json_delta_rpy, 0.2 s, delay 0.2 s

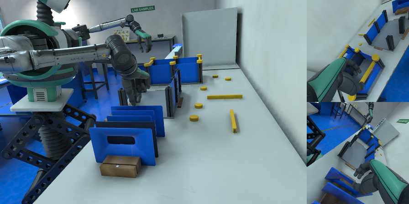R 366 -307 938, 2 7 -100, 36 93 8, 16, tips 15 32 125, 23 62 125, 6 62 126, -10 40 66, -22 40 60. L 500 431 1008, 0 -1 -100, -70 71 0, 26, tips 15 -26 124, 23 -67 126, 6 -67 125, -10 -40 66, -21 -39 59. Base. Camera 344 -993 1184, 11 93 -35, 98 -16 -10

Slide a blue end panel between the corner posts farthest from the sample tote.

{"right": {"position": {"x": -0.7, "y": -0.2, "z": -6.2}}}
